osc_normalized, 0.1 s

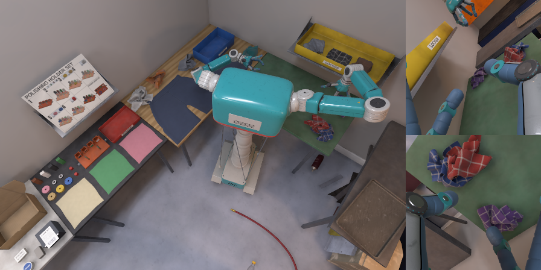R 269 -481 1150, -1 1 -100, 94 -35 -1, 46, tips 0 -30 123, 94 0 110, 0 30 123, -92 0 112. L 369 17 1150, -23 -97 0, -97 23 0, 36, tips 0 24 123, 94 0 110, 0 -25 123, -93 0 111. Base. Camera -792 -85 2350, 40 22 -89, 35 -93 -8

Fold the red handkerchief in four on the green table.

[-0.037, -0.027, -0.090, 0.000, 0.000, 0.000, 0.27, 0.000, 0.000, 0.000, 0.000, 0.000, 0.000, 0.000, 0.000, 0.000, 0.000, 0.000, 0.000, -0.007, 0.028, -0.074, 0.013, -0.002, 0.014, 0.43, 0.000, 0.000, 0.000, 0.000, 0.000, 0.000, 0.000, 0.000, 0.000, -0.007, 0.000, -0.006, 0.000, 0.000, 0.000]
